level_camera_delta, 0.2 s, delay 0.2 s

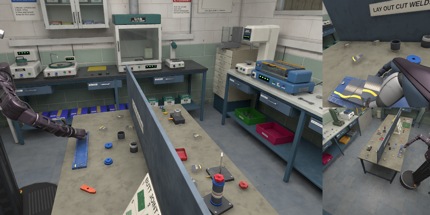R -536 748 1278, -22 70 68, 97 7 24, 32, tips 12 8 105, 12 69 105, 5 37 53, -9 35 47, -18 35 43. Base. Camera 812, 0 40 92, 100 1 0

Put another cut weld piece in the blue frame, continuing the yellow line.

R500522501500499500484t502520497i502479496m500500500r500500500l500500500 B500500500
